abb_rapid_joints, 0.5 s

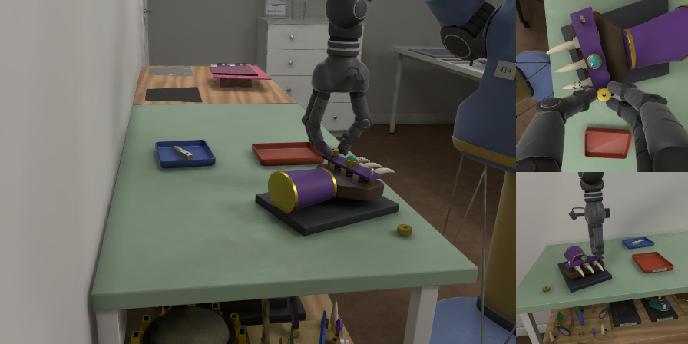R joints 140 8 -142 109 -36 35 -156, 715 -22 923, 0 0 -100, 95 -32 0, 15, tips 0 -19 176, 15 19 178, -15 18 179. Torso joints 511. Camera 1366 750 1225, -49 -80 -34, -86 51 3
MoveAbsJ [140.3,8.1,-142.2,109.5,-35.9,34.8,-156.4], vmax, fine, tool0;
g_MoveTo 15.0;
Set_thumb [0.0,-19.0,176.4];
Set_index [15.2,18.7,177.9];
Set_middle [-15.2,18.3,178.6];
Set_torso [511.1];

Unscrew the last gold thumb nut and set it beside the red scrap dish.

MoveAbsJ [130.3,16.2,-126.0,107.4,-57.5,30.2,-109.9], vmax, fine, tool0;
g_MoveTo 24.0;
Set_thumb [0.0,-23.0,176.4];
Set_index [15.2,22.2,177.9];
Set_middle [-15.2,23.8,178.7];
